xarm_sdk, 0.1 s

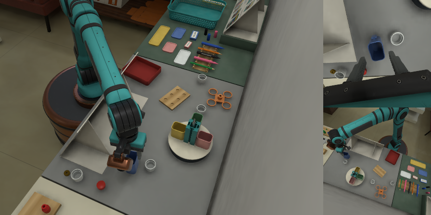R 714 -376 112, 0 0 -100, 92 39 0, 57. Base. Camera 1050 -690 932, -35 52 -78, 81 58 3
arm.set_servo_cartesian([714.2, -375.8, 111.6, 179.8, -0.1, 113.3])
arm.set_gripper_position(442)
base.move(0.0, 0.0, 0.0)

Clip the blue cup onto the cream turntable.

arm.set_servo_cartesian([713.8, -376.1, 106.0, 179.9, -0.1, 113.3])
base.move(0.0, -0.1, 0.0)
